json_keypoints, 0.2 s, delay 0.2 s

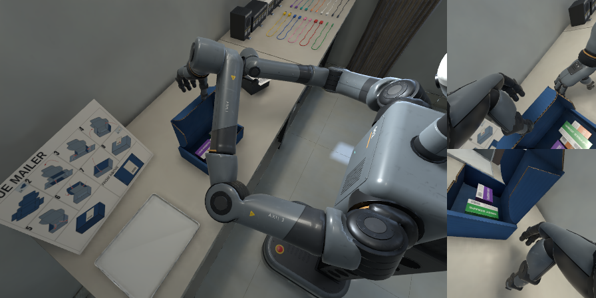R 656 -174 858, 3 4 -100, 67 74 5, 83, tips 17 -3 124, 28 96 125, 6 97 125, -17 96 121. L 659 -11 1063, 2 -1 -100, -94 35 -2, 53, tips 16 -11 123, 27 -81 124, 6 -81 124, -16 -81 121. Base. Camera 270 418 1565, 31 -45 -84, -85 -52 -4
{"right": {"points": [653.5, -178.6, 977.6, 622.1, -212.0, 855.3, 690.9, -135.2, 860.2], "thumb": [16.7, -3.4, 123.5], "index": [28.1, 95.9, 124.6], "middle": [5.6, 96.6, 124.9], "ring": [-17.0, 96.2, 120.9]}, "left": {"points": [656.2, -10.6, 1182.9, 624.6, 1.4, 1062.1, 692.9, -23.8, 1063.7], "thumb": [16.3, -11.4, 123.3], "index": [26.7, -80.8, 124.1], "middle": [5.6, -80.6, 124.3], "ring": [-15.6, -81.1, 120.9]}, "base": [0.0, 0.0, 0.000]}

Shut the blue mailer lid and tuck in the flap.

{"right": {"points": [653.9, -179.7, 977.0, 622.4, -213.0, 854.7, 691.1, -136.3, 859.6], "thumb": [16.8, -3.4, 123.6], "index": [28.1, 96.1, 124.5], "middle": [5.6, 96.8, 124.9], "ring": [-17.1, 96.4, 120.9]}, "left": {"points": [636.3, -10.6, 1167.9, 608.2, 0.2, 1046.5, 674.2, -24.1, 1049.5], "thumb": [17.4, -14.4, 123.3], "index": [27.0, -80.9, 124.1], "middle": [5.6, -81.5, 123.9], "ring": [-15.3, -80.7, 120.9]}}
